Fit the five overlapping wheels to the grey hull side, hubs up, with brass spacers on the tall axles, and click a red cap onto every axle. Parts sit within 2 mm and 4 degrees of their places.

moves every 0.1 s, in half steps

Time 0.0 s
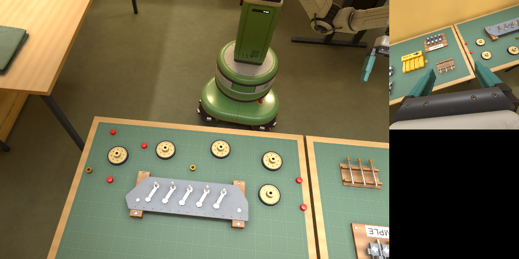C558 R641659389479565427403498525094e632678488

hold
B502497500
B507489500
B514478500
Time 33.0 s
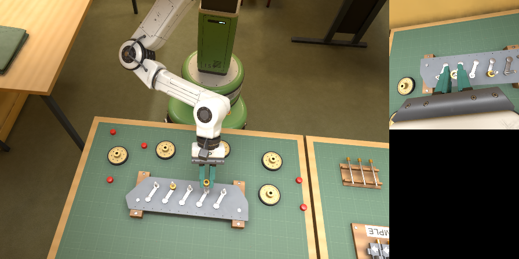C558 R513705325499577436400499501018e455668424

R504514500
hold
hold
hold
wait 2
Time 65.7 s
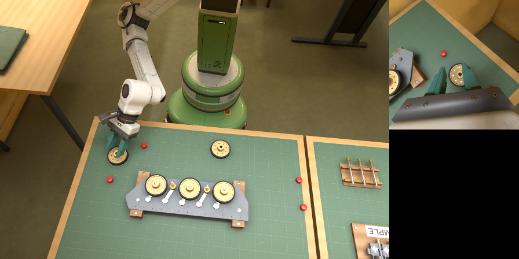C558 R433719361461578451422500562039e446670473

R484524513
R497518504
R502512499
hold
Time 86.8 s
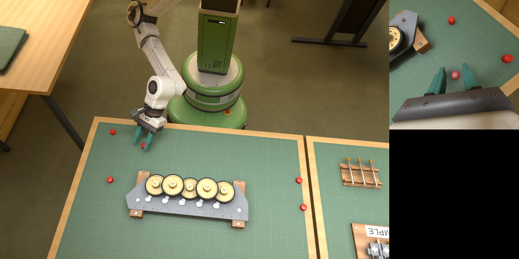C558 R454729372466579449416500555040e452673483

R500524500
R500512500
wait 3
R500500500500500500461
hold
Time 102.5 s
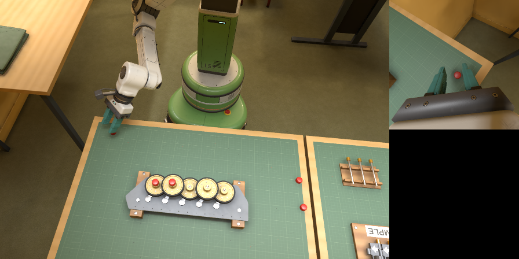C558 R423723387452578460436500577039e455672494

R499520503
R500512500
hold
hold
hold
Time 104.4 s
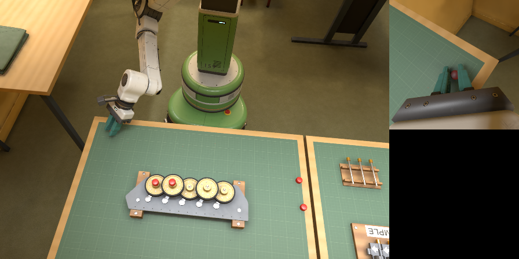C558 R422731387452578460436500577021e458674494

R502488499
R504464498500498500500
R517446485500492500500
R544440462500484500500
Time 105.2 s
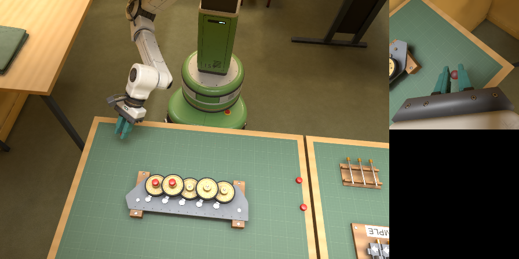C558 R440715373461578452422500563021e451671485

R583468434500476500500e488506435
R583472434500476500500
R583474434500478500500
R585478433500478500500
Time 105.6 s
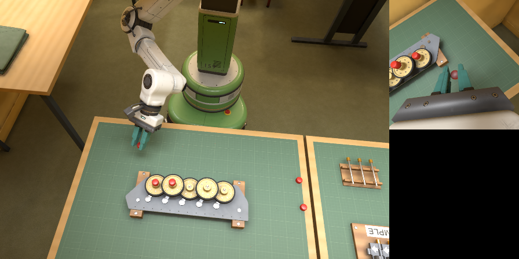C558 R458708359470579446413500549021e448673470

R587480432500476500500
R585482433499476498500
R586486435497476499500e512504420
R588488434498476501500e516504420
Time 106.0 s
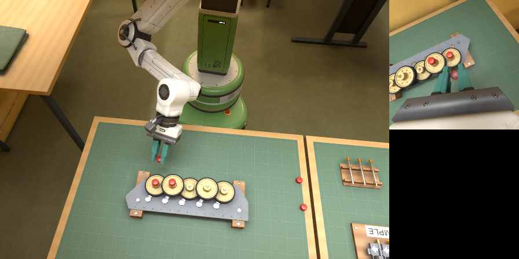C558 R476705344480579442405500533021e449673452

R587494432500476500500
R585500433499478498500
R576512442497480499500
R558526455498482501500
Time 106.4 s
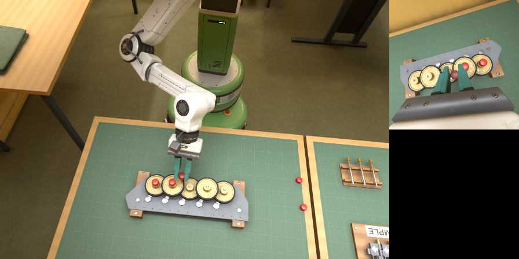C558 R495705330490579439401500517021e453672435

R536532473500486500500
R514526488e513508498
R502516499e508510507
hold
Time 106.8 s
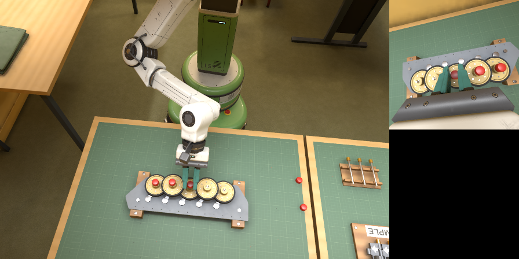C558 R499711327494579438401500511021e455673432

hold
hold
hold
R500502500
R499506498
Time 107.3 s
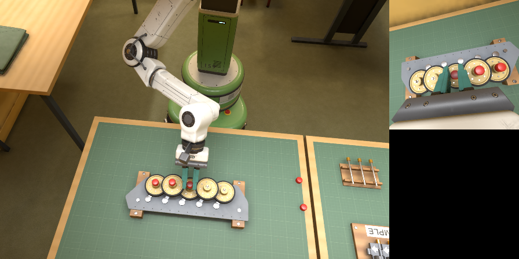C558 R499711327493579438401500511021e455673432

R500512500
R500514500
R501514502
R500508500
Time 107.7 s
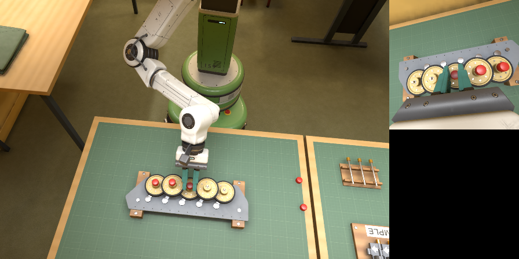C558 R499713326493578438401500511021e456674433

hold
hold
R500500500500500500500
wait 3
R500500500500500500518
hold
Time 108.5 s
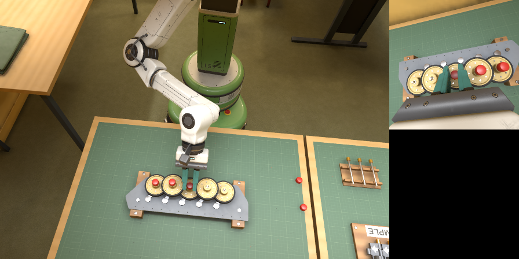C558 R499713326493578438401500511021e456674433

hold
hold
hold
hold
R502492504
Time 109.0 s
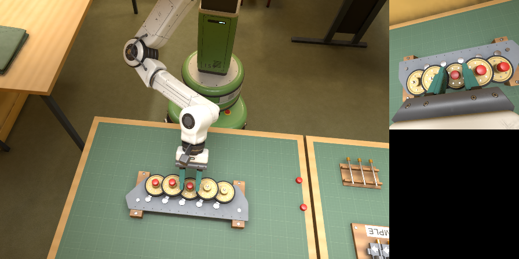C558 R499714326493578438401500511039e456674433

R504474513500498500500
R521466525500494500500
R557476539500486500500
R587490544500480500500
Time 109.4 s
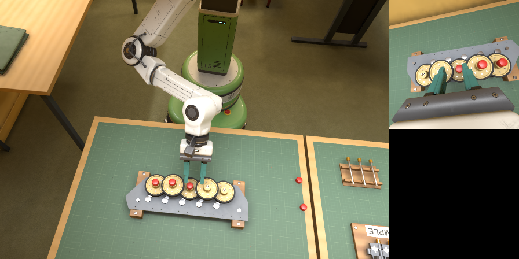C558 R505708332497578438400500505039e455673434

R598502545500478500500e521516496
R600510544500478500500e527520496
R600516544502478499500e530520492
R598522545500478500500
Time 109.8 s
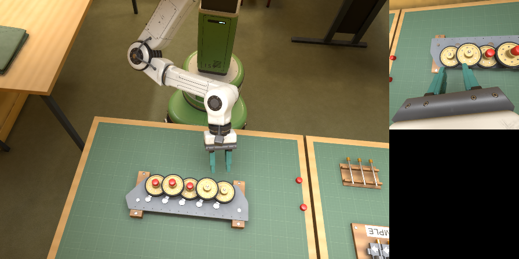C558 R527710341507578438401500489039e460677433

R597528543500478500500
R588534537500480500500
R568542529500482500500
R543542519500486500500
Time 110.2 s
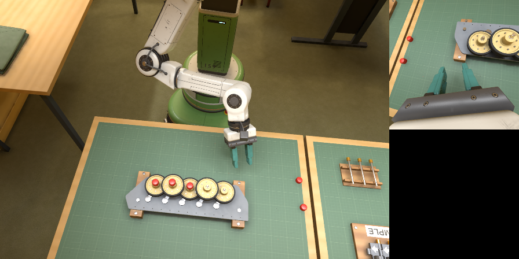C558 R545718349516578440403499474039e466681431

R521530510
R504516503
hold
hold
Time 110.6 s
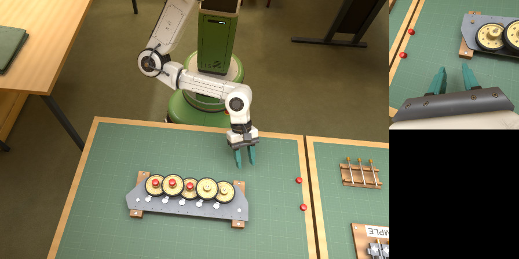C558 R547722350518578440404500471039e467681432

hold
B500502500
B500509500
B500519500
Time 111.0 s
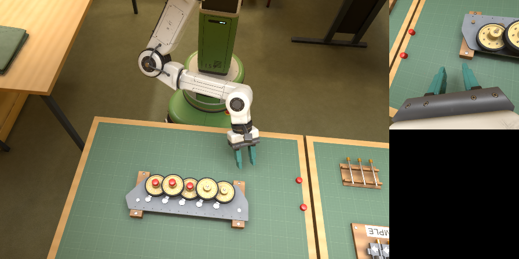C558 R549722350518578440404500471039e468681431

B500530500
B500539500
B500545499
B500549499
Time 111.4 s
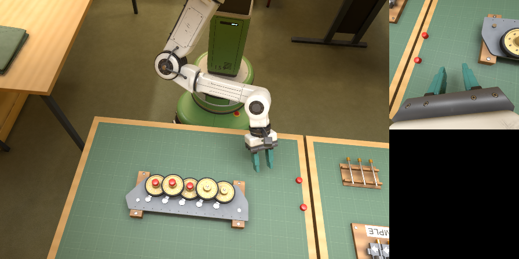C558 R565722347518578440404500471039e484681428

B500551500
B500550500
B500546500
B500540500
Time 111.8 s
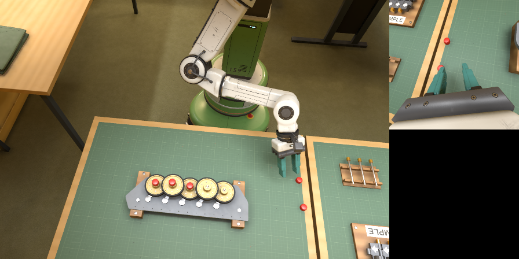C558 R586722343518578440404500471039e506681424

B500531500
B500520500
B500509500
hold
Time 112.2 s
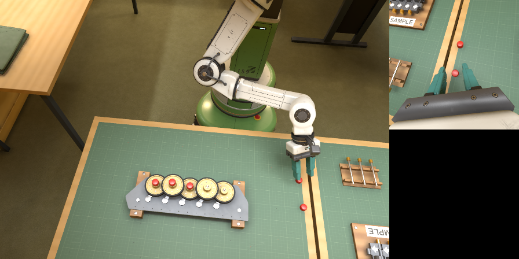C558 R596722341517578440404500472039e515681422

hold
hold
hold
R504520494
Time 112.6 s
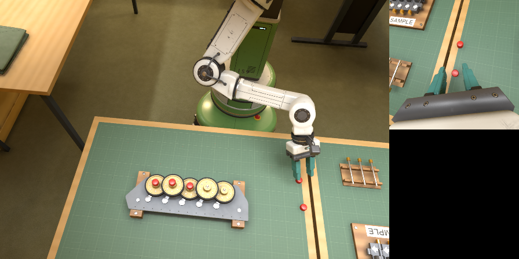C558 R596722341518578440404500472039e515681422

R507538487
R507540492
R501532497
R498522501
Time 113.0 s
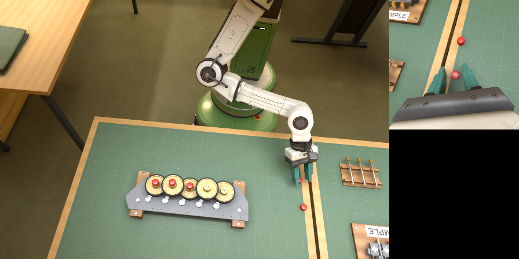C558 R597731339517578440404500472039e517683423

R500512500
hold
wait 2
R498500501500500500461
hold
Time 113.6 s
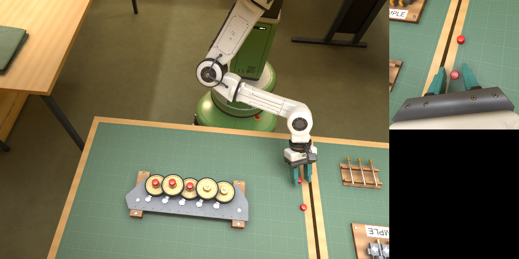C558 R597732339518578440404500472039e518683423

hold
hold
hold
hold
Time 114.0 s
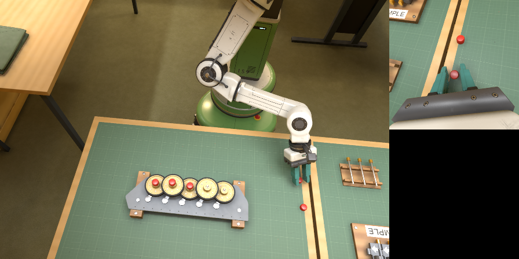C558 R596732339518578440404500472025e518683423

hold
hold
R500486500
R497464499500502500500
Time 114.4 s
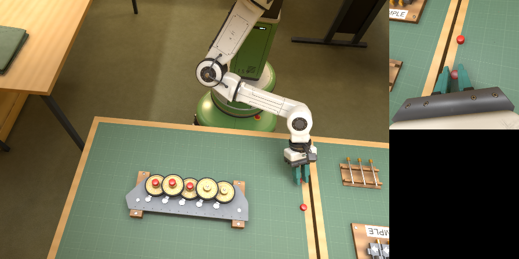C558 R596731339518578440404500472021e517683423

R474448497500508500500
R439446490500516500500
R413450483500522500500
R403458481500522500500
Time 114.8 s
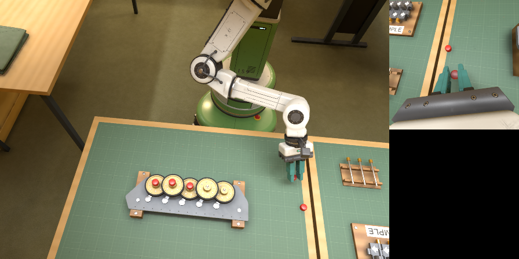C558 R585720337511578439402500482021e512680424

R400462483500522500500
R398466484500524500500
R398468484500524500500e471486526
R397470482501522502500e474486524
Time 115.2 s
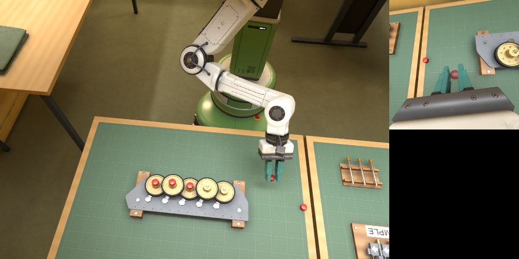C558 R563712334501578438400500499021e504676430

R397472482501522502500e473482522
R398474484500522500500
R398476484500524500500
R397476482500524500500
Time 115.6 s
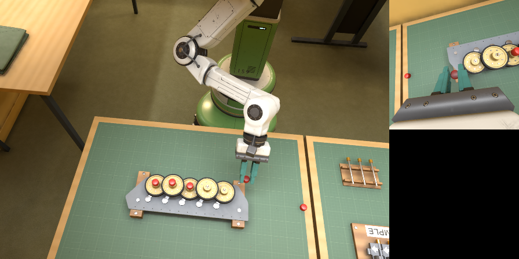C558 R541707330490579439401500515021e498671434

R397480482500522500500
R396482485498522501500e482484513
R404488488498522501500e487490511
R420498488500518500500e492494506
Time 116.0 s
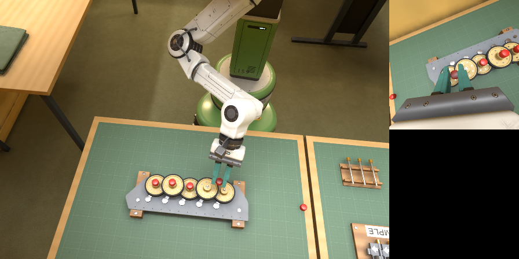C558 R519703326480578441405500532021e494668437

R446508491500512500500
R476514496
R496514500
hold
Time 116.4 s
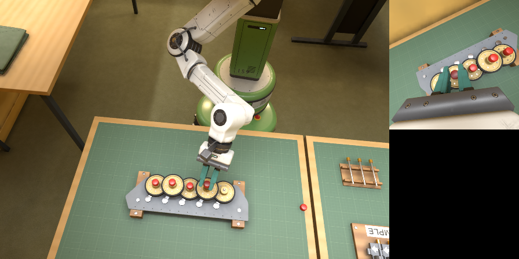C558 R512705325477578442407500537021e494668438

hold
hold
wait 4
R500502500
R501506502
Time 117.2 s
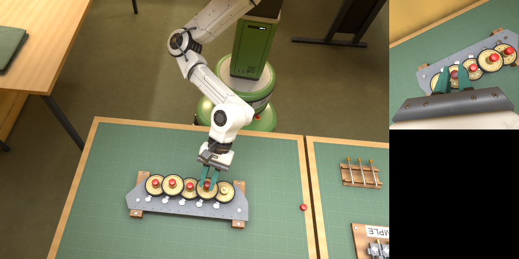C558 R512706325477578442407500537021e494668438

R503516501
R501524502
R501518502
R501512502
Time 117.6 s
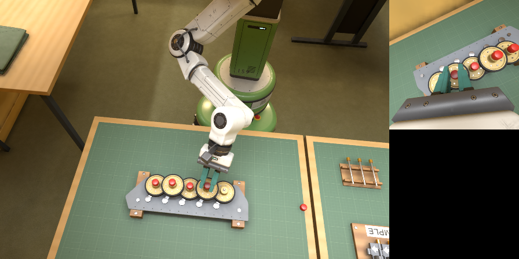C558 R512709325477578442407500537021e495670438

R500504500
hold
hold
R500500500500500500500
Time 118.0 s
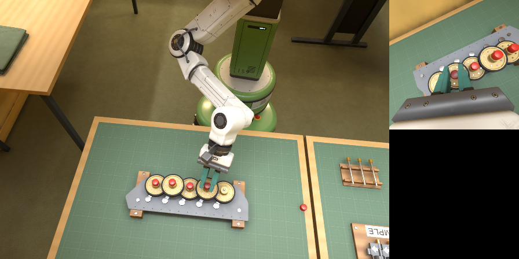C558 R512710325477578442407500537021e495670438

hold
hold
hold
R500500500500500500518
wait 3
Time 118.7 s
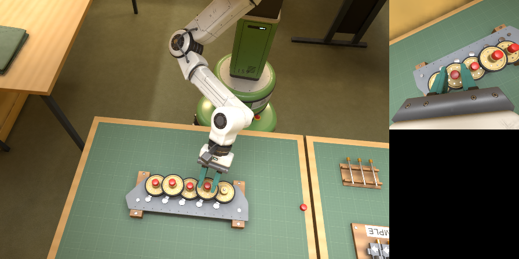C558 R512710325477578442407500537037e495670438

hold
hold
R500490500
R504472500
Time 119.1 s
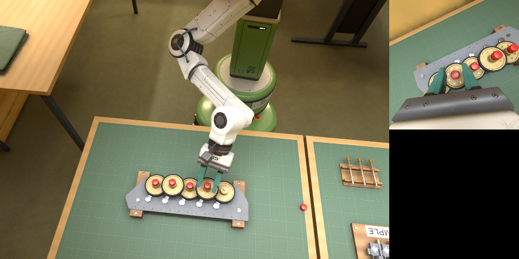C558 R512708325477578442407500537039e495669438

R523462497502494499500
R561470492500486500500
R589486487500482500500e512504465
R603500487500480500500e522512460
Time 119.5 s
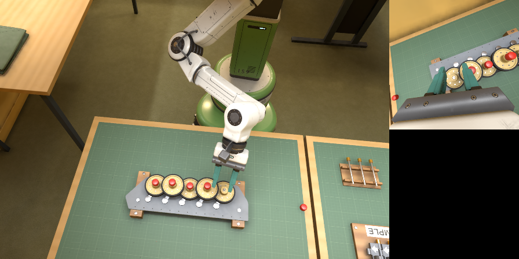C558 R527703323483578440404500527039e494668433

R606506487500478500500e525512461
R604510488500478500500
R603514487498480501500
R603516486498480501500
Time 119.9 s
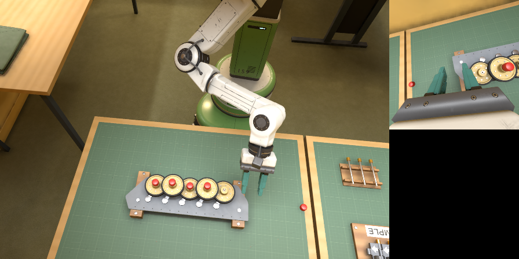C558 R549706321493578438401500512039e500670424

R604518488500478500500e535512458
R602520489499478498500e538512459
R601522487499480498500e540512460
R601524487500480500500e541510457
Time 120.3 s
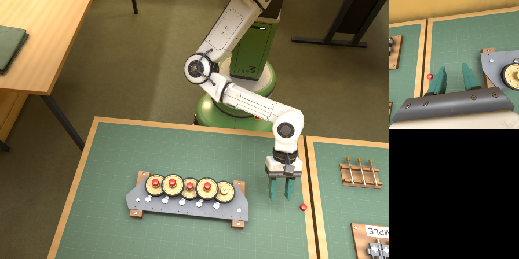C558 R571711318503578437400500496039e508672415

R599528488500478500500e542508459
R597532489498478501500
R589536491497480499500
R571540494499484498500
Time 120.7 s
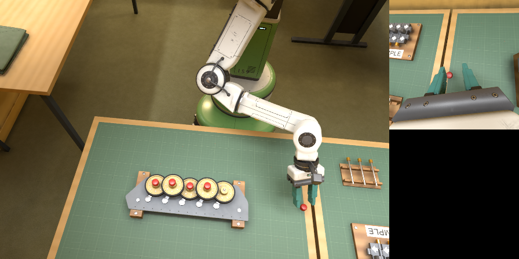C558 R591718316512577438402500481039e518674406

R546538497500488500500
R521530498
R506520499
R500512500
